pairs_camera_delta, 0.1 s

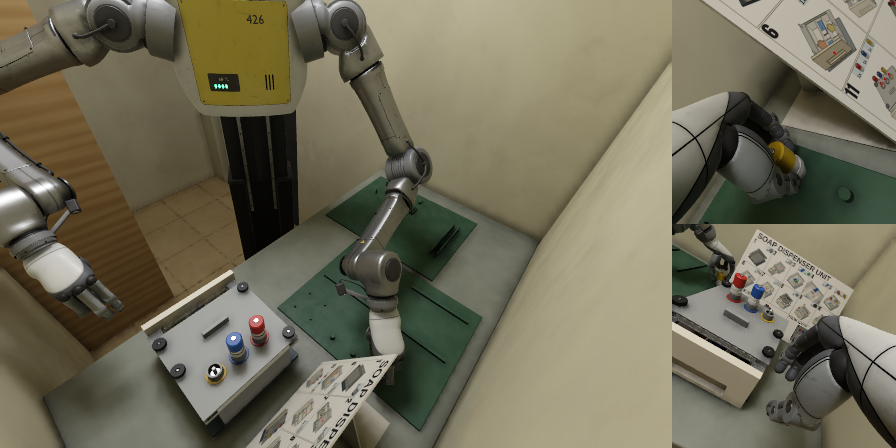R -459 159 626, 16 73 66, 75 34 -57, 33, tips 15 26 134, 25 76 135, 6 75 135, -11 43 71. L 92 324 708, -4 78 62, -20 -61 76, 25, tips 15 -30 134, 26 -70 135, 7 -71 135, -11 -43 71. Base. Camera 752, 6 -74 -67

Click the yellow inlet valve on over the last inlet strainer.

R: position x=+0 y=+0 z=+0 rotation rx=+0.0 ry=+0.0 rz=+0.0 thumb thumb_x=+0 thumb_y=+0 thumb_z=+0 index index_x=+0 index_y=+0 index_z=+0 ring ring_x=+0 ring_y=+1 ring_z=+0 | L: grip=-8 thumb thumb_x=+1 thumb_y=-4 thumb_z=+0 index index_x=+0 index_y=+5 index_z=+0 middle middle_x=+0 middle_y=+5 middle_z=+0 ring ring_x=+0 ring_y=-1 ring_z=+0 | base forward=+0 left=+0 turn_left=+0.0
